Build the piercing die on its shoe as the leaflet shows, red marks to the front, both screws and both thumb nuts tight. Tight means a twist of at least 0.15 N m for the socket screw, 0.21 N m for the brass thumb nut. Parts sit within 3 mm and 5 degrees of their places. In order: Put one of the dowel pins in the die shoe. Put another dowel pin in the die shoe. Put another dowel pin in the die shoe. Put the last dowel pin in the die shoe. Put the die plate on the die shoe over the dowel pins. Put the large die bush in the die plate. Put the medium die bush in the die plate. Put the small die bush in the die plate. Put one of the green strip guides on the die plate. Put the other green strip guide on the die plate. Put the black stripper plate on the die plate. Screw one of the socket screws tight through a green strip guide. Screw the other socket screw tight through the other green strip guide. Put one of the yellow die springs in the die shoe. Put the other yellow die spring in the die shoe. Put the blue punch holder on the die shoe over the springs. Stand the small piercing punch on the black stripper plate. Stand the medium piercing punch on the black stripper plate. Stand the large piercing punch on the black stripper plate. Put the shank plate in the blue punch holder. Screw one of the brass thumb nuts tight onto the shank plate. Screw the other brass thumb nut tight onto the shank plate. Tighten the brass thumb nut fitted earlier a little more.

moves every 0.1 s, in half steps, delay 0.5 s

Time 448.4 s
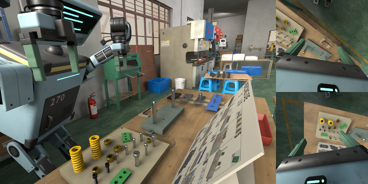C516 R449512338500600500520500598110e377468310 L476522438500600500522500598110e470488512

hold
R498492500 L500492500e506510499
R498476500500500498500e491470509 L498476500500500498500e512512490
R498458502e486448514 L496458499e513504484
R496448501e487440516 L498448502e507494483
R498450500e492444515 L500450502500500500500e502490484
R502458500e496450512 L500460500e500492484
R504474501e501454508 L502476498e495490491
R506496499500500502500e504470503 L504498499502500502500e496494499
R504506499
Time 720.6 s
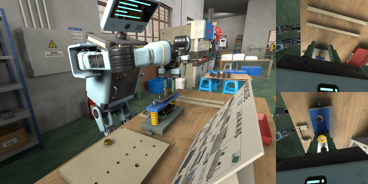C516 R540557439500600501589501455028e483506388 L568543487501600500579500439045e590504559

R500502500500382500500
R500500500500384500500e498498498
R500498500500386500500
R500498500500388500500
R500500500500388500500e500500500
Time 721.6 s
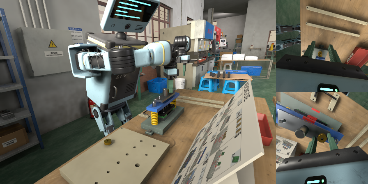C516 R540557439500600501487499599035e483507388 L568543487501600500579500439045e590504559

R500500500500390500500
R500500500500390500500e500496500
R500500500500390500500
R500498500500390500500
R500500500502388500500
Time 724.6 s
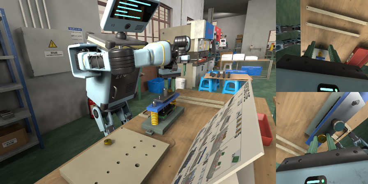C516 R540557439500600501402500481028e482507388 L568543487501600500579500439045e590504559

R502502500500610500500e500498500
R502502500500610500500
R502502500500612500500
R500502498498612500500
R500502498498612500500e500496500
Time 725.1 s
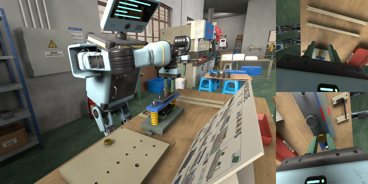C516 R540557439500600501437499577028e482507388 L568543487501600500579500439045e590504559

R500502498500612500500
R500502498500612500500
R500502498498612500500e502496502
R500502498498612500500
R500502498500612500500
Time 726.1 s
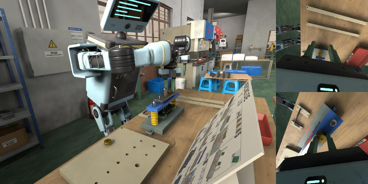C516 R540557440500600501599500513028e483506388 L568543487501600500579500439045e590504559

hold
R500502498500452500515
R500502498500404502507
R500500500500388500500e500498502
R500500502500388500500
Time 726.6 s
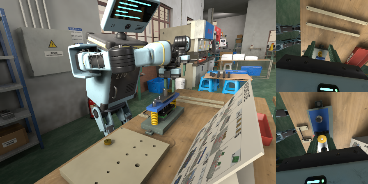C516 R540557440500600501585501448028e483506388 L568543487501600500579500439045e590504559

R500500500500388500500
R500502500500388500500
R500498500500388500500e500496498
R500500500500388502500
R500500500500388500500
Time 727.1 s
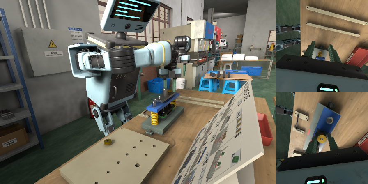C516 R540557439500600501599500513036e483506388 L568543487501600500579499439045e590504559

R500498500502388500500e498498500
R500500500500390500500
R500500500500390500500
R500502500500388502500
R502500500500388500500e500496500
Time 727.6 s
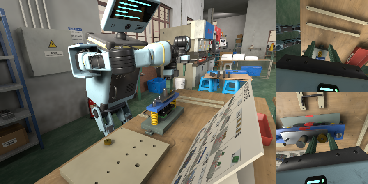C516 R540558439500600500536500593036e483507388 L568543487501600500579500439045e590504559

R500500500500388500500
R500500500500388500500
R500500500500388500500
R500500500500388500500e500496500
R500500500500390500500
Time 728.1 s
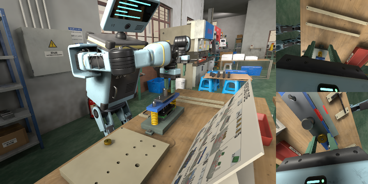C516 R540558439500600501436499577036e483507388 L568543487500600500579500439045e590504559

R500500500500390500500
R500500500500388500500
R500500500500388500500e500496500
R500500500500388500500
R500500500500388500500
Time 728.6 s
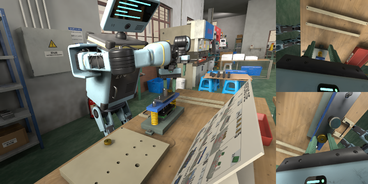C516 R540558439500600501402500481036e483507388 L568543487501600500579500439045e590504559

R500500500500388500500
R500500500500388500500e500496500
R500500500500390502500
R500500500500424502500
R500500500502468500500
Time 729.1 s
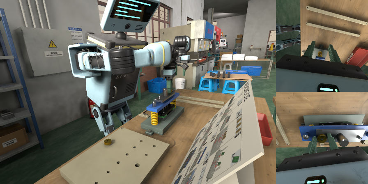C516 R540558439500600501469501405036e483507388 L568543487501600500579500439045e590504559

hold
hold
R500500500498548500464
R500500500498596500500
R500500500500612500500e500496500
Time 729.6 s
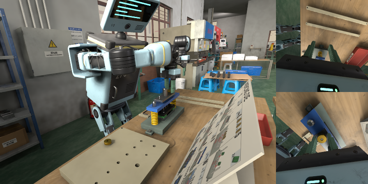C516 R540558439499600501553501415035e483507388 L568543487501600500579500439045e590504559

R500500500500612500500
R500500500498612500500
R500500500498612500500
R500500500500612500500e500496500
R500500500500612500500
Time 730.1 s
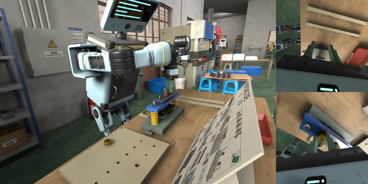C516 R540558439499600501511501401028e483508388 L568543487501600500579500439045e590504559

R500500500498612500500
R500500500498610500500e502496500
R500500500500612500500
R500500500500612500500
R500500500500612500500
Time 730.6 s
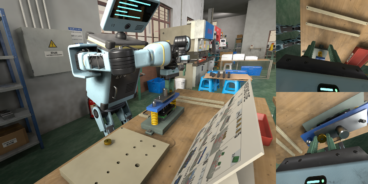C516 R540558439500600501418501443028e483507388 L568543487501600500579500439045e590504559

R500500500500612500500e500496500
R500500500500612500500
R500500500500612500500
R500500500500612500500e500496500
R500500500500610500500
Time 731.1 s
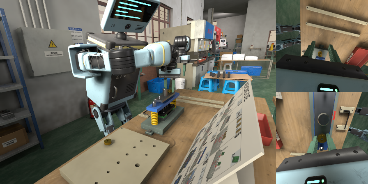C516 R540558439500600501410499544028e483507388 L568543487501600500579500439045e590504559

R500500500500612500500
R500500500498612500500
R500500500498612500500e500496502
R500500500500612500500
R500500500500612500500
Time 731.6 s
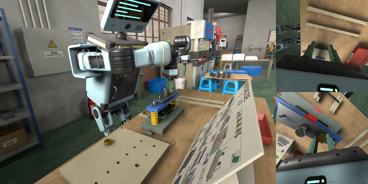C516 R540558439500600501495499600028e483507388 L568543487501600500579500439045e590504559

R500500500500612500500e502496500
R500500500500612500500
R500500500500612500500
R500500500500610500500
R500500500500578500500
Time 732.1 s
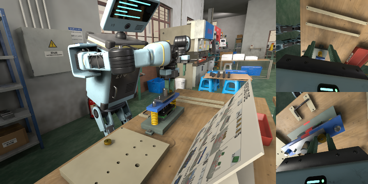C516 R540558439500600501585500552028e482507388 L568543487501600500579500439045e590503559

R500500500500532500500
hold
hold
R500500500500452500514e500492500
R500500500500404500508
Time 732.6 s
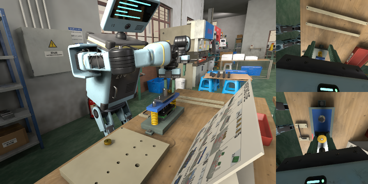C516 R540558439500600501589501454028e483507388 L568543487501600500579500439045e590504559

R500500500500390500500
R500500500500390502500
R500500500500388500500e500496500
R500500500500388500500
R500500498500388500500
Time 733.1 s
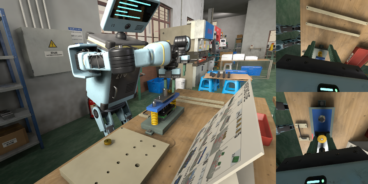C516 R540558439500600501596500471036e483506388 L568543487501600500579500439045e590504559

R500500500500388500500
R500500500500388500500e500498500
R500500500500388500500
R500500500500390500500
R500500500500390502500e500498500
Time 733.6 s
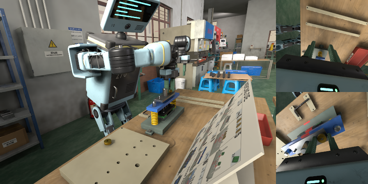C516 R540558439500600501572500569036e483506388 L568543487501600500579500439045e590504559

R500500500500388502500
R500500500500388500500
R500500500500388500500e500500500
R500500500500388500500
R500500500500388500500
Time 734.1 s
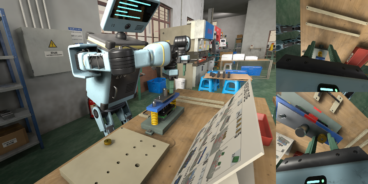C516 R540558439500600501474499597036e482507388 L568543487501600500579500439045e590504559

R500500500500388500500e500498500
R500500500500390500500
R500500500500390500500
R500500500500388500500e500498500
R500500500500388500500
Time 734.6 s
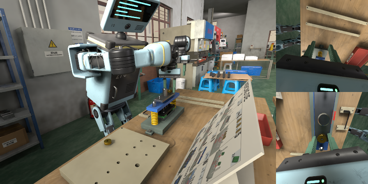C516 R540558439500600501403499523036e483507388 L568543487501600500579500439045e590504559

R500500500500388500500
R500500500502388500500
R500500500500388500500e500496500
R500500500500388500500
R500498500500390500500
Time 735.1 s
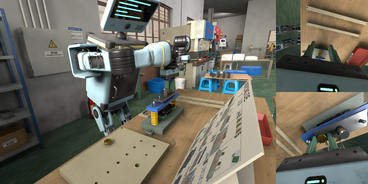C516 R540558439500600501432500426036e483507388 L568543487501600500579500439045e590504559

R500500500500424500500
R500500500500468500500
hold
hold
R500502500500548500464e500494500
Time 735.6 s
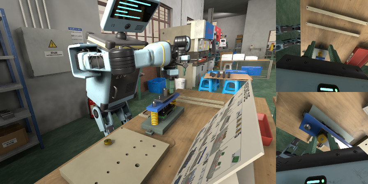C516 R540558439500600501532501405036e483507388 L568543487501600500579500439045e590504559

R500502500500596500500
R500500500500610500500
R500500500500612500500
R500500500500612500500e500496500
R500500500500612500500
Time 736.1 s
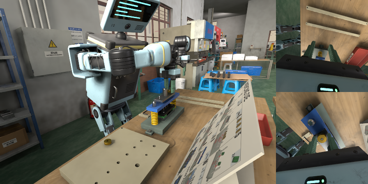C516 R540558440500600501550501413036e483508388 L568543487501600500579500439045e590504559

R500500500500610500500
R500500500500612500500
R500500500500612500500e500496500
R500500500500612500500
R500500500500612500500
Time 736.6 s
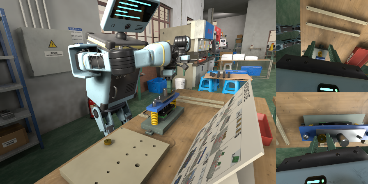C516 R540558439500600501449501414027e483507388 L568543487501600500579500439045e590504559

R500500500500612500500
R500500500500612500500e500494500
R500500500500612500500
R500500500500612500500
R500500500500612500500
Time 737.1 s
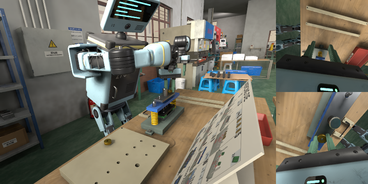C516 R540558439500600501400500503027e482507388 L568543487501600500579500439045e590504559

R500500500500610500500e502496502
R500500500500610500500
R500500500500612500500
R500500500500612500500
R500500500500612500500e502494500
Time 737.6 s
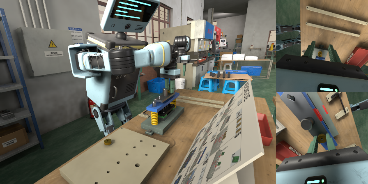C516 R540558439500600501454499589027e482507388 L568543487501600500579500439045e590504559

R500500500500612500500
R500500500500612500500
R500500500500612500500
R500500500500612500500e500496502
R500500500500612500500
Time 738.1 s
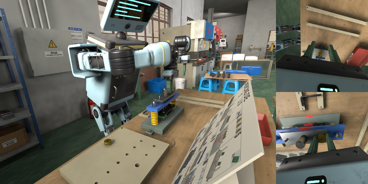C516 R540558439500600501555499583027e482508388 L568543487500600500579500439045e590504559

R500500500500610500500
R500500500500578500500
R500500500500532500500
hold
hold
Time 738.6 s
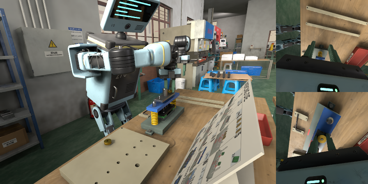C516 R540558439500600501600500502027e483507388 L568543487501600500579500439045e590504559

R500500500500500500515
R500500500500500500512
hold
hold
hold
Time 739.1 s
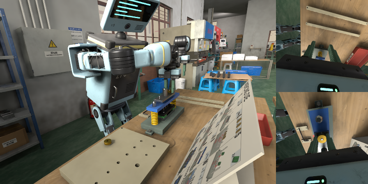C516 R540558439500600501586501448027e482507388 L568543487501600500579500439045e590504559

hold
hold
hold
hold
R498480498
R495458495500498500505
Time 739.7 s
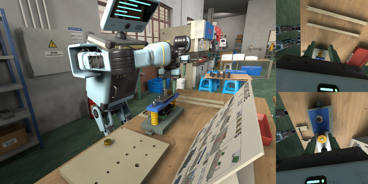C516 R540558440500600501586501448042e482507388 L568543487501600500579500439045e590504559

R479442481500494500500e480464483
R457442463500488502500
R437458446500482502500
R426480437500478500500
R423494432500478500500
R421498432500478502500
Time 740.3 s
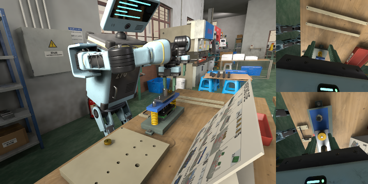C516 R540554439500600501586500449044e482505388 L568543487501600500579500439045e590504559

R423500432500478502500
R423502432500478502500e400502463
R421502432500478502500
R421500432500478502500
R423502432500478502500
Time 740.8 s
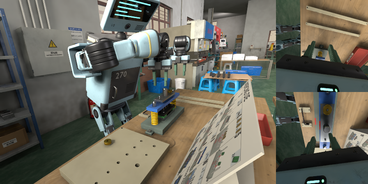C516 R523544424500600501593500464044e465501375 L568543487500600500579500439045e590504559

R423506432500478500500
R423510432500478500500
R425514432500478502500
R427524435500478502500
R428532437500478500500
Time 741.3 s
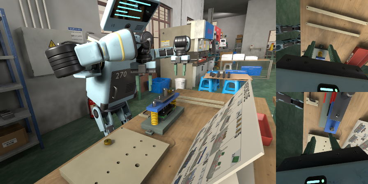C516 R501544405500600501599500484044e437503366 L568543487500600500579500439045e590504559

R432542439500480500500
R437554444498482500500
R448566454500486500500
R461574464500488500500
R475580476
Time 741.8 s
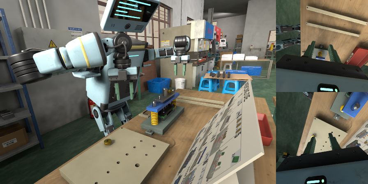C516 R482547388500600500600500504044e407507367 L568543487500600500579500439045e590504559

R486580486498496500500
R495564493
R498542498
R500522500500500500500
R500510500
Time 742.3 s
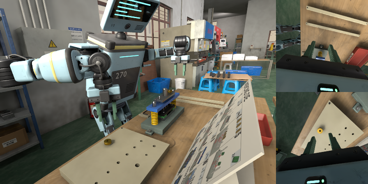C516 R464564372500600500598500522044e387510374 L568543487501600500579500439045e590504559

R502504500
hold
hold
hold
hold
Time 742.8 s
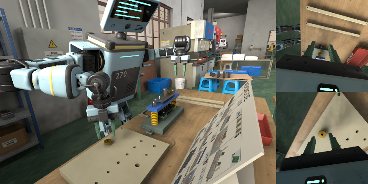C516 R462579370500600500597500523044e386513374 L568543487501600500579500439045e590504559

R500516500e502496498
R500530500
R502530498
R500528500
R500518500
R500508500
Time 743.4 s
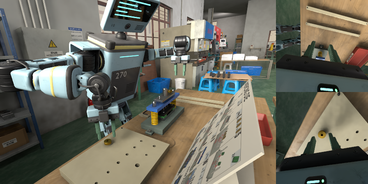C516 R462580370500600500597500524044e386513374 L568543487501600500579500439045e590504559

hold
hold
R500500500500500500460
R500500500500500500460
R500500500500500500463
